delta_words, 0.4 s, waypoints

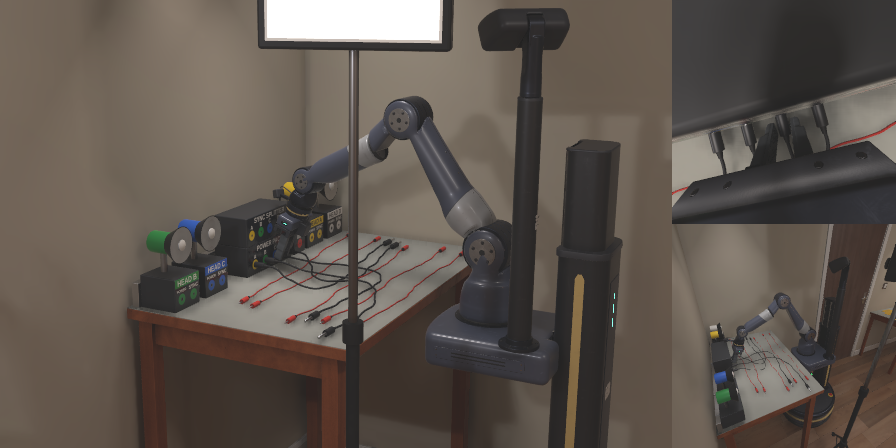R -144 727 2546, -34 93 16, 45 1 89, 21. Base. Camera 1563, 0 25 97, 100 0 0

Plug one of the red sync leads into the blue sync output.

R right 4 up 12 away 2 tipaway 0 open 7
